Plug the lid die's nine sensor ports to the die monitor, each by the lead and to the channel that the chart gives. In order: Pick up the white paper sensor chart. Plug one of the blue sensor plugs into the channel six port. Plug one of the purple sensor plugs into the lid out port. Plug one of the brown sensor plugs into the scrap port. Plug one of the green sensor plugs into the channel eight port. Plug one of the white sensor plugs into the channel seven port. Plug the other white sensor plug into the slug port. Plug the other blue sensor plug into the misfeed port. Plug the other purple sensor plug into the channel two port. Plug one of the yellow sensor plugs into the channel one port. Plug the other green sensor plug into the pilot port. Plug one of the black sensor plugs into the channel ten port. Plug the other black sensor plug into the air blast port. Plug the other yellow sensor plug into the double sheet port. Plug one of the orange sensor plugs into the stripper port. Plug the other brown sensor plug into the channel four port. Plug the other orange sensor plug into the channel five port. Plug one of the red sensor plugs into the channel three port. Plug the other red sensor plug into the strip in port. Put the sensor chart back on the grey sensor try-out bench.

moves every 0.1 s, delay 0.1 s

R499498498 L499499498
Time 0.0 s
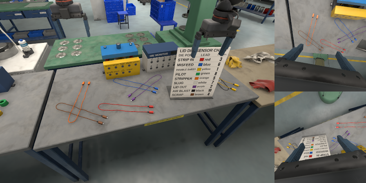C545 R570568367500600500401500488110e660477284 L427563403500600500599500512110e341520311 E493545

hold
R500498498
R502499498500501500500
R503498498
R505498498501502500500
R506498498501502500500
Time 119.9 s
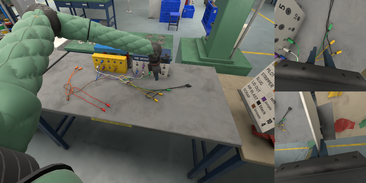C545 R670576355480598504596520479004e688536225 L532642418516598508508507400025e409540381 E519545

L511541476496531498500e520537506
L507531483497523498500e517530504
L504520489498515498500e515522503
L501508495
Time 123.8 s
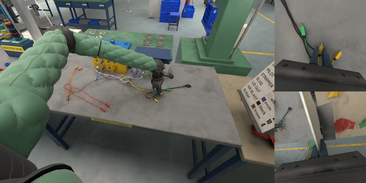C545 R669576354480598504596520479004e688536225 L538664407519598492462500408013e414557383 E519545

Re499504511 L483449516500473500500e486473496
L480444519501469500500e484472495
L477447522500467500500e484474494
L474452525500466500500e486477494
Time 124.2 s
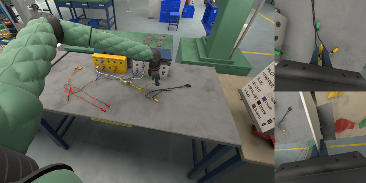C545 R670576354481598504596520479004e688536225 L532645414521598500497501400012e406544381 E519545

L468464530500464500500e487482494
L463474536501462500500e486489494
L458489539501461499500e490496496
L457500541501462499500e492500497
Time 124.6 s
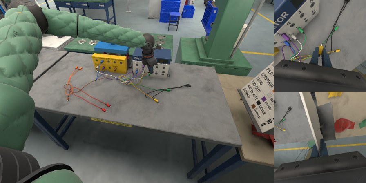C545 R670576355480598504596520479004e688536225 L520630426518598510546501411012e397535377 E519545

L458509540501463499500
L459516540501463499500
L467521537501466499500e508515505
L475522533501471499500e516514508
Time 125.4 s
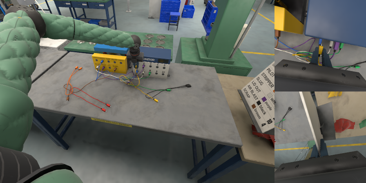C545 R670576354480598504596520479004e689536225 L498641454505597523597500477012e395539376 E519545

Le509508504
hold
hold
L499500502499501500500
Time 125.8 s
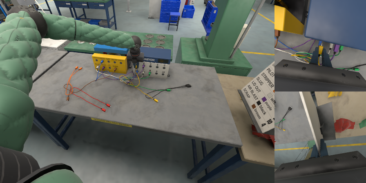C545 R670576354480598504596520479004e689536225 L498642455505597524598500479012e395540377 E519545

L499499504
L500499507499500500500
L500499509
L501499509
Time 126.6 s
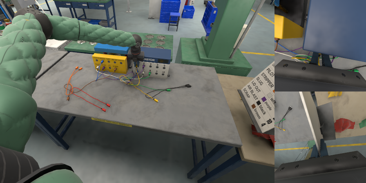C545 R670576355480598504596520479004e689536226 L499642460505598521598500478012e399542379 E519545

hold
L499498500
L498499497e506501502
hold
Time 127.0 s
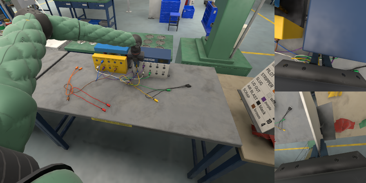C545 R670576355480598504596520479004e689536226 L499642460505597522598500479012e399542379 E519545

hold
L499498497
hold
L499498498500500500500
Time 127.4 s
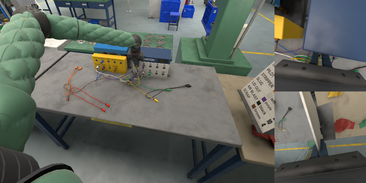C545 R670576354480598504596520479004e688536225 L498642459505597523598500479012e398540377 E519545

hold
hold
L498498498
L498498498500500500513
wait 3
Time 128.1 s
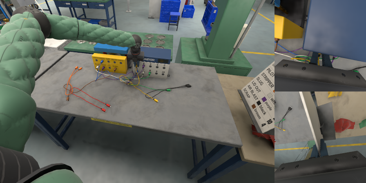C545 R670576354480598504596520479004e688536225 L498642459505597523598500479024e398540377 E519545

hold
L500494497499502500500
L503487493499505500500
L512479485499511501500
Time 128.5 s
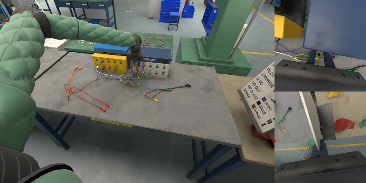C545 R670576354480598504596520479004e689536225 L499641458505597522597500477025e398540378 E519545

L521476476498517502500e514493504
L532481466497524502500e520494506
L538491460497529502500
L541502458497531502500
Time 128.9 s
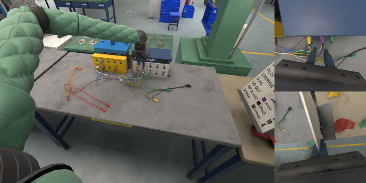C545 R670576354480598504596520479004e689536225 L509633448508598517587501451025e399536378 E519545

L542505458498531501500e527509509
L541508458498531500500e528511509
L542507456498532499500e530511509
L540510458498531499500e531515509
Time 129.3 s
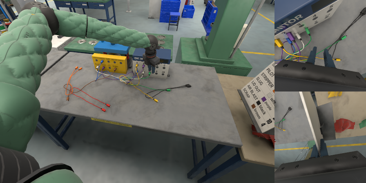C545 R670576355480598504596520479004e688536225 L526636430513599510557501418025e406537380 E519545

L540514458499531499500e533518509
L538524460500531498500e534525509
L534530463500530497500e533529508
L527537469500526497500e528531506
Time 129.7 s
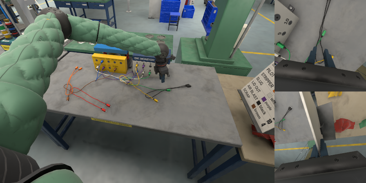C545 R670576355480598504596520479004e688536225 L543644414517599502517499401025e416542383 E519545

L519539475500521497500e526532505
L512533483500515497500
L507520490501510498500
L503510498501505499500
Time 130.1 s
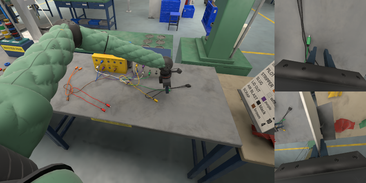C545 R669576355480598505596520479004e688536225 L550659405520598497489499401025e424552384 E519545

L502502507
L503499519
L504499525
L504499524e517510501
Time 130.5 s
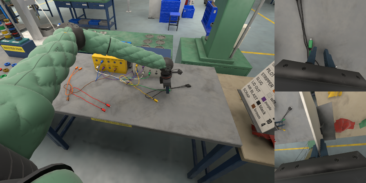C545 R669576355480598504596520479004e688536225 L553660410521598497486500401025e426556385 E519545

Re499501511 L503498519e516507502
L501497510
L499499503500500500500
hold
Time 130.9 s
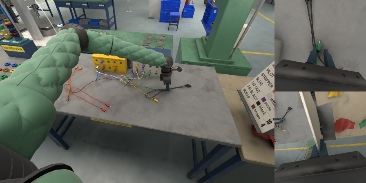C545 R669577354480598504596520479004e688536225 L554661416520598497486499401025e429557385 E519545

hold
L500501500501496500497
L503503500501493500496
L503505500501492500500
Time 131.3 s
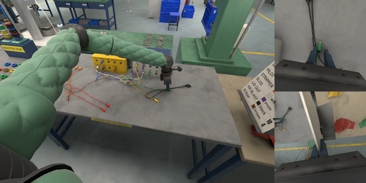C545 R669576354480598504596520479004e688536225 L554661417521598498490500401025e429557385 E519545

L501507500500494500500
L500509500
L499510499
hold
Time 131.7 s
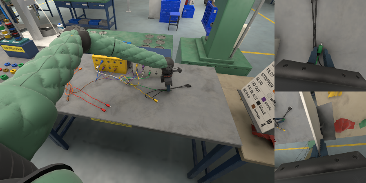C545 R669576354480598504596520479004e688536225 L555665417520598499497500400021e431559385 E519545

hold
L499498499
L499499499500500499497
hold
L499499499500500500496
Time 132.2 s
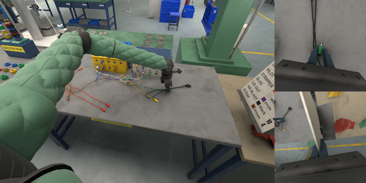C545 R669576354480598504596520479004e688536225 L555666417521598499496500400021e431560385 E519545

L499498499501500500497
hold
L498498499500500500497
hold
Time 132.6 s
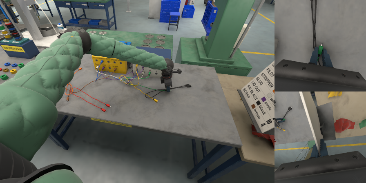C545 R669576354480598504596520479004e688536225 L555666417521598500496501400015e431560385 E519545

L499498499500500500497
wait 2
L498499499500500500496
L498499499500500500508e509503500
hold
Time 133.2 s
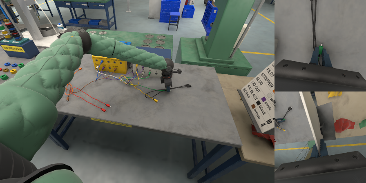C545 R669576354480598504596520479004e688536225 L555666417521598500496500400012e431560385 E519545

hold
L499499499
hold
hold
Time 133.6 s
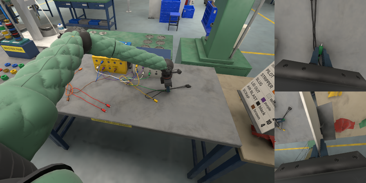C545 R669577354480598504596520479004e688537225 L555667417521598500496500400013e432560385 E519545

hold
hold
L495491501500498500490
L491482502500497500500
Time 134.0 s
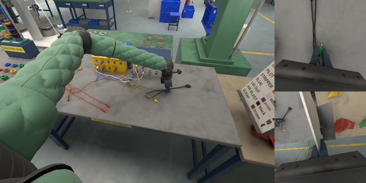C545 R669577354480598504596520479004e688537225 L555667417521598500496500400013e432560385 E519545

L486467505500494500500
Re498501511 L480455507500491500500e486479499
L475444510500489500500e479472497
L472442510500488500500e478474496
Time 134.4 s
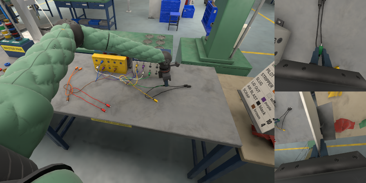C545 R669576354480598504596520479004e688535225 L549652419521598502507501400012e425552384 E519545

L469440512500487500500e477474495
L467442513500486500500e475474493
L464447515499485500500e476478492
L459449517499483500500e475480491
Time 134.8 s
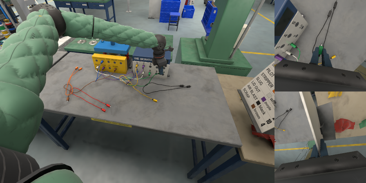C545 R670576354480598504596520479004e688536225 L537629424520598506525501403012e412539382 E519545

L453455519499482500500e473483490
L449464520500481500500e472487489
L444478523500480500500e472493489
L441492525500479500500
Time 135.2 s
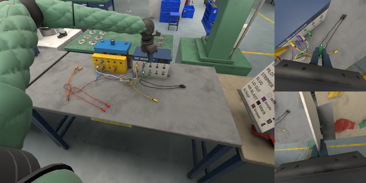C545 R670576354480598504596520479004e688536225 L519613433519598510549500413012e397530376 E519545

L440506525500479501500
L442515525500480501500e480512493
L442519526500480500500e482511493
L443520526500480500500e484513494
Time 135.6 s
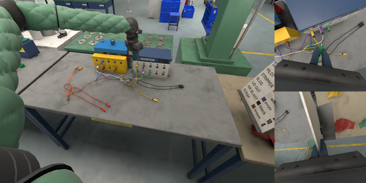C545 R670576355480598504596520479004e689536225 L495616444514598515573500431012e383531370 E519545

L443520524500481500500e488513496
L443521525501481500500e489513496
L443523525501480500500e491515497
L446526525501481500500e496516500
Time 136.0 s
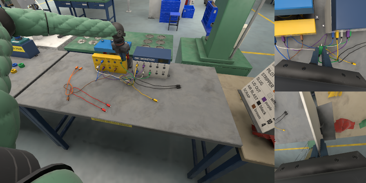C545 R670576354480598504596520479004e689536225 L473625455510598518589500454012e373535366 E519545

L451530522500483500500e500516502
L460531519500486500500
L473527512501490500500
L485519507501494501500
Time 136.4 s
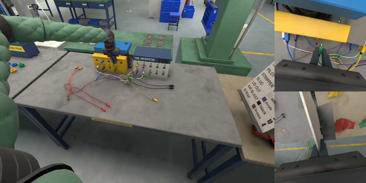C545 R670576355480598504596520479004e689536225 L455637464506598520597499475012e370540364 E519545

L494508502501497500500
hold
L499498498
hold
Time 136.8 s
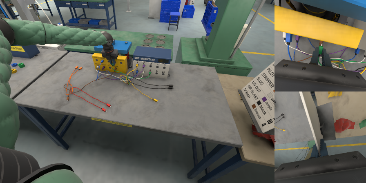C545 R670576354480598504596520479004e689536225 L453641465505598521598500479012e369542364 E519545

hold
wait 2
L500498500
hold
hold
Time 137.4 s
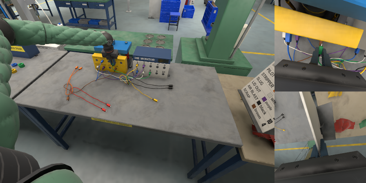C545 R670576355480598504596520479004e689536225 L453641465505598521598500479012e369542364 E519545

hold
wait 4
L499499501499500501500
L500498503
L501498506
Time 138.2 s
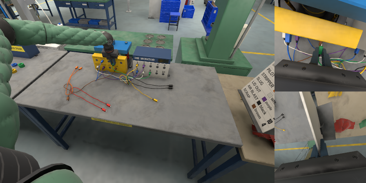C545 R670576355480598504596520479004e689536225 L453641466505598521598500479012e370542365 E519545

L501498509
L501499510
L501499510
L500499508
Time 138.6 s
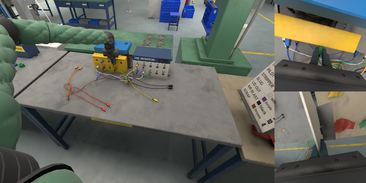C545 R670576355480598504596520479004e689536225 L454641468504598519598500479012e373543367 E519545

hold
hold
hold
hold
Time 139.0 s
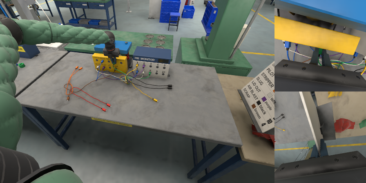C545 R670576355480598504596520479004e689536226 L454641470504598519598500479012e374544368 E519545

L498499500e508501505
L498499497e506501504
L498499496e506502504
Le507502504
hold
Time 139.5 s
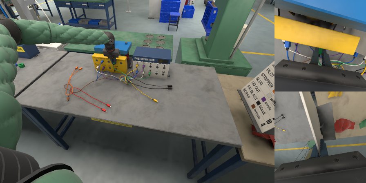C545 R670576355480598504596520479004e689536225 L454642469504598520598500479012e373543366 E519545

hold
L499498498500500500500
hold
hold
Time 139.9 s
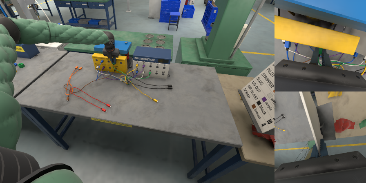C545 R670576354480598504596520479004e689536224 L454642469504598521598500479012e373542366 E519545

hold
L498498498500500500513
hold
hold
hold
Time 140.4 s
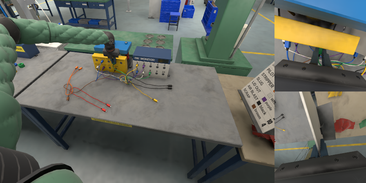C545 R670576354480598504596520479004e689536225 L454642469504598521598500479012e373542366 E519545

hold
hold
L499498498
L500494497499502500500
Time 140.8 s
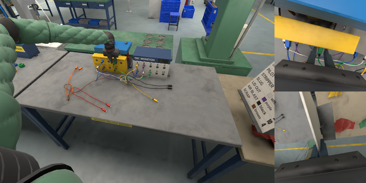C545 R670576354480598504596520479004e689536225 L454641469504598521598500479025e373542366 E519545

L503488494498504500500
L513481488498508499500
L526478481499512498500
L539481475499516497500e514496508
